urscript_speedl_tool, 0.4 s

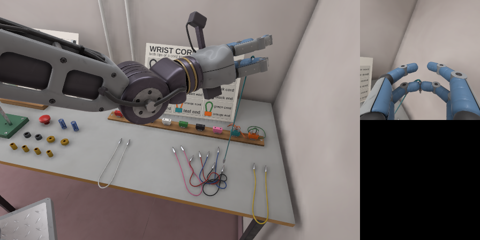R 155 168 390, 85 -4 53, 46 -46 -76, 18, tips 18 -11 142, 18 23 145, -18 9 130, -18 -9 130. Camera 622, 2 67 74, 100 -3 0

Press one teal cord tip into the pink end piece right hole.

speedl(in_tool([-0.073, 0.133, 0.118, -0.26, 0.22, 0.61]), a=5)
rq_move(219)
set_thumb([0.000, 0.000, 0.000])
set_index([0.000, 0.000, 0.000])
set_middle([0.000, 0.000, 0.000])
set_ring([0.000, 0.000, 0.000])
